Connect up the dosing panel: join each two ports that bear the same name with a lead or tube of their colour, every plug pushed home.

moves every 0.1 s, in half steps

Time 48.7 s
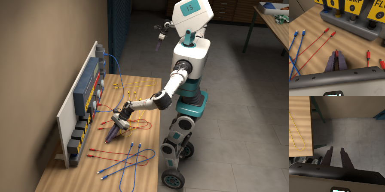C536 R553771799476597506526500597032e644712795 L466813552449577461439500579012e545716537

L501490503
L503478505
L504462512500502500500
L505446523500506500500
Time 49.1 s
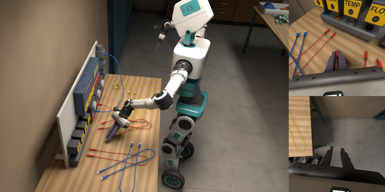C536 R553771799476597506526500597032e644712795 L467809553449577461439500579012e548715536

L505436542500510500500
L501430559500514500500
L498426577500518500500
L495426591500522500500
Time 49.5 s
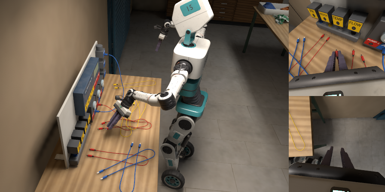C536 R553771799476597506526500597032e644712795 L468793566445577467448499585012e551714535

L495430597499524502500
L494432599499524502500
L494436601500524500500
L495440604500524500500
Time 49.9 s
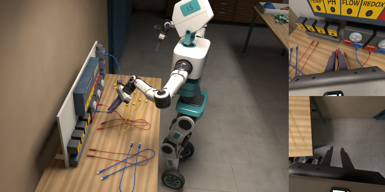C536 R553771799476597506526500597032e643712795 L466779585440576476463499593012e543714538

L494442606500524500500
Re500500500 L494442608500524500500e436482542
L496444608500524500500
L496446608500524500500
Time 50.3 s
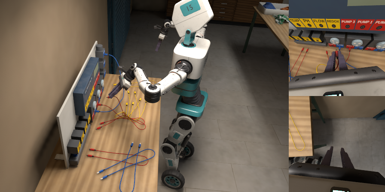C536 R553771799476597507526500597032e643712795 L465765612436576489483500598012e529711547

L495452610500524500500
L495456610500524500500
L490464606502522501500e449476563
L483470596502520501500e458474562
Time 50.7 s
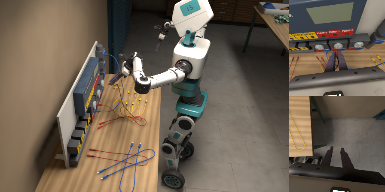C536 R553771799476597507526500597032e643712795 L464755636435576500500500600012e516706561

L468478570500514500500
L456488544500508500500
L454496523502504501500
L460498508
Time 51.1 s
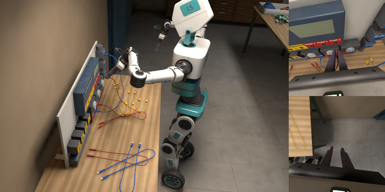C536 R553771799476597506526500597032e644712795 L455752647436577505507500600012e511704570

L474498502
L487498502
hold
hold
